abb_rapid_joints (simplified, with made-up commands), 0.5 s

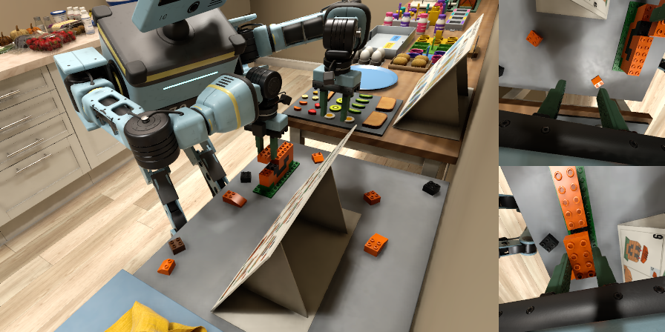R joints 118 -2 -85 98 -94 96 -13, 387 97 124, 0 0 -100, 92 39 0, 31. L joints 141 54 -96 112 104 -95 -16, 472 263 219, -1 0 -100, -96 -28 1, 48. Torso joints 331. Base. Camera 1032 -372 652, -69 43 -58, 58 81 -8
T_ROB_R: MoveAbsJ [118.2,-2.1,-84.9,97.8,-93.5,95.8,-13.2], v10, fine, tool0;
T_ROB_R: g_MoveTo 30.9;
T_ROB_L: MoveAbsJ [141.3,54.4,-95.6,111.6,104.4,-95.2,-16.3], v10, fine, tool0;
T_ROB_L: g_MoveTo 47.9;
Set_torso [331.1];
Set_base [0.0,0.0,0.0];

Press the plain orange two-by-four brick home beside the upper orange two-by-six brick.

T_ROB_R: MoveAbsJ [116.9,-2.2,-86.3,97.7,-95.0,94.5,-13.4], v30, fine, tool0;
T_ROB_R: g_MoveTo 0.2;
T_ROB_L: MoveAbsJ [130.6,43.7,-103.5,87.2,97.0,-82.5,16.2], v300, fine, tool0;
Set_base [-0.1,0.1,0.0];
